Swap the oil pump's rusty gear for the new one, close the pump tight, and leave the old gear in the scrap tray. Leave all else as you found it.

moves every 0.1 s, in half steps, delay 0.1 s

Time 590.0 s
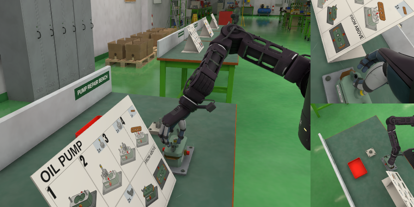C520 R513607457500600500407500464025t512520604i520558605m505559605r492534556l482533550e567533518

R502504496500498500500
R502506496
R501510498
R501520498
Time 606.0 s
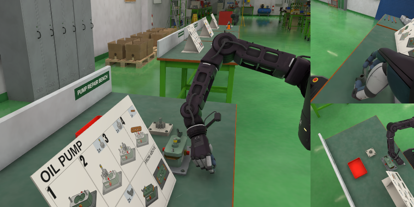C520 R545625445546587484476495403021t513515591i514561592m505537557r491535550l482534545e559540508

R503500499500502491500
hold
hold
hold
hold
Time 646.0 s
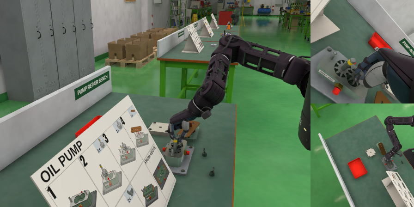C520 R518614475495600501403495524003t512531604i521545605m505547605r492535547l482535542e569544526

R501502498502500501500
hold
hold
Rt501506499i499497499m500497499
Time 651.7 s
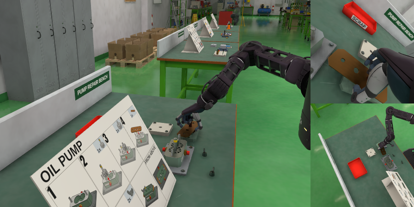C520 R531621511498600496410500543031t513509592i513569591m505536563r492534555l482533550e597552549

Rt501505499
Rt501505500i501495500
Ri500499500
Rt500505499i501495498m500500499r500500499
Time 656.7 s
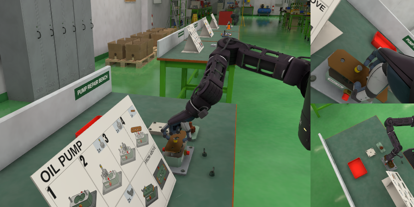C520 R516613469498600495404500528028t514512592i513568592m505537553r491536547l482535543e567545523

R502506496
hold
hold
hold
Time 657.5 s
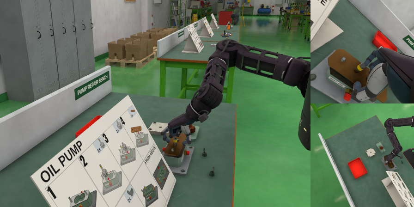C520 R516616470497600496404499528028t514512592i513568592m505537553r491536547l482535543e566548523

R501516498t500503499i501496499
Rt500499500i500501500
Rt500496501i500503501
Rt501494503i500506504
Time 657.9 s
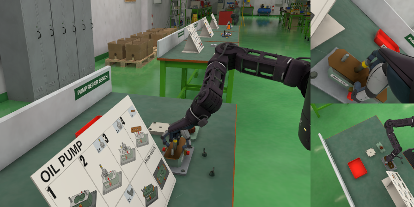C520 R516619469497600496404499528028t514512591i513568592m505537553r491536547l482535543e565550523

Rt499493505i499506505m500499504r500500501l501498502
Rt500493504i500503503m500499506r500498505l500499502
Rt499493503m500498506r500499504l500498505
Rt499493502i500499499m500500505l500499504
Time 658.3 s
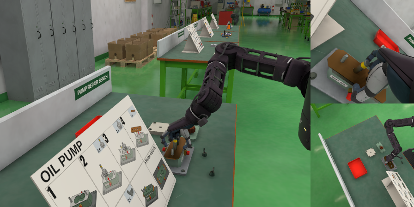C520 R516619470497600496404498528034t513509594i513574597m505536556r491535549l482534544e565550523

R504506497m500501504r500500502l500500502
Rt500500499m500501503l501500501
Rt500501499r500500502l501500501
Rt500502499
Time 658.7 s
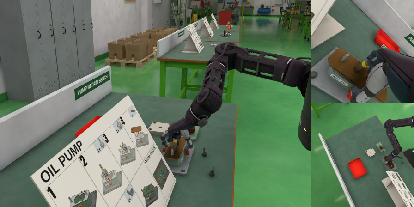C520 R516620470497600496404499528039t513503596i513574596m505537562r491534552l482533548e565550523

R501496498r500500502l500500501e498490495
R501484498501500498500l500500501
R500468496504500497500l500500501
R500452496504498497500r500500501
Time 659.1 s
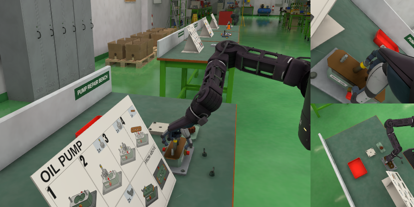C520 R516617470498600496404499528038t513505595i513574596m505537562r491534554l482533549e565548522

R500444496504498497500e508450493
R501452498504498497500e508446489
R502466496504500497500e505460487
R502482496503500499500
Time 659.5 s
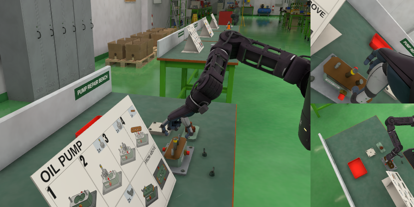C520 R516607469500600499404500526037t512505595i513574596m505537562r491534555l482533550e567539521

R501494498
hold
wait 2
Rt500499502i500502503m500500504r500499501
Rt501495506i501507507m499501517r500498511l501498505
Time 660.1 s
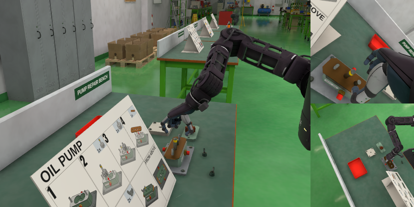C520 R516606469500600500404500526038t512505595i513574596m505536563r491534555l482533550e567536520

Rt501489508i503512508m498519535r499507532l501501522
Rt501487506i505512505m498546538r498537545l498520539
Rt501490503i504507502m499546526r498552536l493550533
Rt499495500i502503500m500536509r499545517l493553515
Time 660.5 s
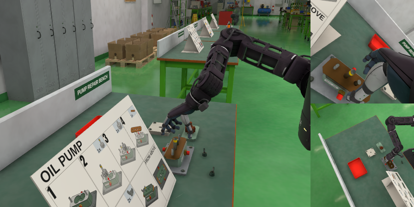C520 R516606469500600500404500526070t513493603i516587604m503563602r490550596l481539581e567536520

Ri501501500m500517500r500527501l496535499
Rr500512498l500515494
Rt500499500
R503500506t500515501i500483501m500488500r500490499l501494503
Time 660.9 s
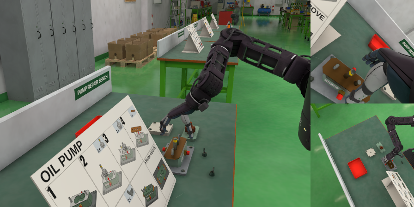C520 R516606469500600500404500526081t512490603i518589604m503589605r489588602l476585587e567536520

R510500524t500517501r500488500l500493504
R518498546t500515501m500488500r500488500
R527498567t500504500i500495500m500494500l500491503e547498555
R533500582t500503500i500497500m500495500r500495500l500496502e560500565
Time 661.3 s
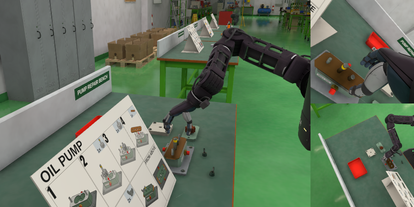C520 R519606477500600500404500526056t513506605i518573605m503576605r489576602l476579590e571537525

R536500588m500495500r500495500l500497501e570504568
R535498590t500505500i500498500m501500500l500498500
R534498589t500511499i500495500m500499500
R533500586t500503500i500498500m500499500
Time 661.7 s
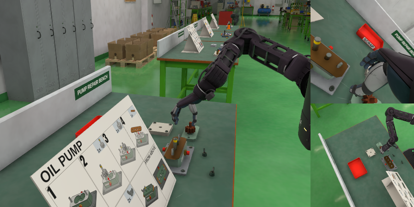C520 R526606496500600500404500526050t513509605i518570605m504572605r489571602l477574592e586538540

R533500582t500498500i500501500e584534550
R527498567m500498500
R520498547
R511498526
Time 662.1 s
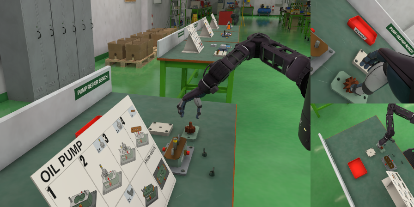C520 R532606513500600500404500526048t513510605i518570605m503571605r489571602l476573592e603544550

R504500509
hold
hold
R501506498t500512500i500488500m500488500r500488500l500488500
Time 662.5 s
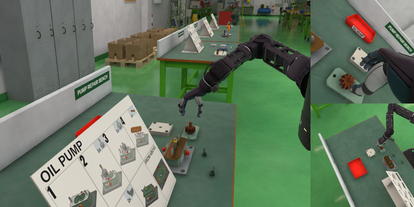C520 R533606515500600500404500526049t513509605i518570605m503570605r489571602l476573592e607545551

R501512498
R501514498t500502500i500499500m500499500r500494500l501494500
R499514497t501509498i500496499m500498499r500496500l501496500
R499514497t500502500i500498500m500498500
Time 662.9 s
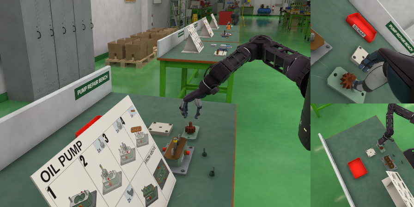C520 R533608515500600500404500526033t512517605i518563605m503563605r489561602l477563592e606546552

R501514498t501511498i500492499m500494499l500497500
R501516498t501515496i500491498m500494499e499516502
R501520498t500502500i500499500m500499500e502526505
R500526500t499494502e500522504
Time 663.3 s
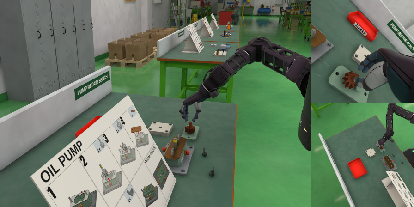C520 R533612515500600500404500526013t514530602i518554604m503557604r489559602l477560592e605548552

R500528500i500504502e496514500
R499518497i500502501
Rt500498500
hold
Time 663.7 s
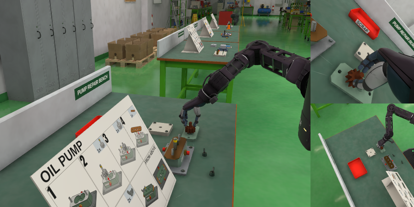C520 R533617515500600500404500526025t512521605i518558605m503558605r489559602l477560592e605551552

hold
R502500496
R504500497t500506500i500494500m500496500r500494500l500495500
hold
R501498498i500494500m500495500r500494500l500495500
Rt500505500i500494500m500495500r500494500l500495500
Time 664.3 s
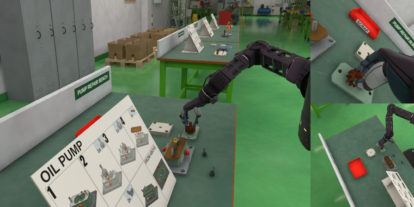C520 R533617515500600500404500526018t512525605i518554606m503556605r489555602l477557592e605551552

Rt500505500i500494500m500495500r500494500l500494500
Ri500494500m500495500r500494500l500494500
Rt500500499i500493500m500495500r500494500l500494500
Rt500500499i500498499m500495500r500494500l500494500
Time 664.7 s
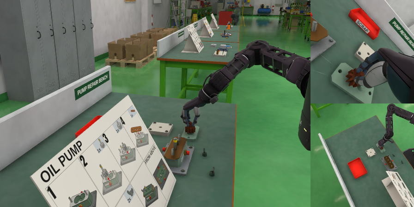C520 R533617515500600500404500526008t512529605i518548606m503550605r489548603l477550592e605551552

Rm500495500
Rt501504499i499496498m500500499r500495499l500495500
Rt501510497i499493498m500500499
Rt501512497i499492498
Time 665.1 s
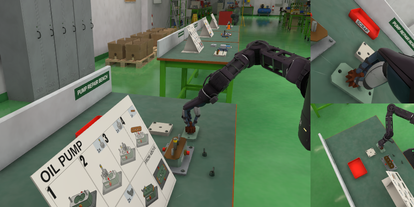C520 R533617515500600500404500526007t512527604i518546605m503546606r489542602l476544592e605551552

R501498498m500498499
R501488498
R501476498t501509498
R501464498m501495498
